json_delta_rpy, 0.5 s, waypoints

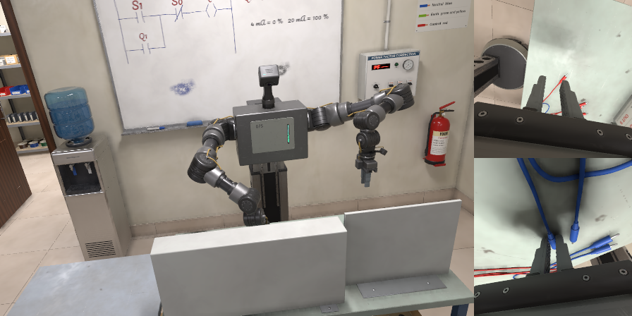R 467 -100 16, -38 29 -88, -62 -79 0, 10. L 400 360 212, 0 0 -100, 100 0 0, 24. Base. Camera 1724 -261 960, -92 4 -39, 8 99 -9

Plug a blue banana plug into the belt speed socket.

{"right": {"position": {"x": 2.5, "y": -2.3, "z": 34.4}, "rotation": {"roll": 0.0, "pitch": 0.0, "yaw": -3.2}, "grip": 0.00}, "left": {"position": {"x": 0.0, "y": 0.2, "z": 0.0}}}
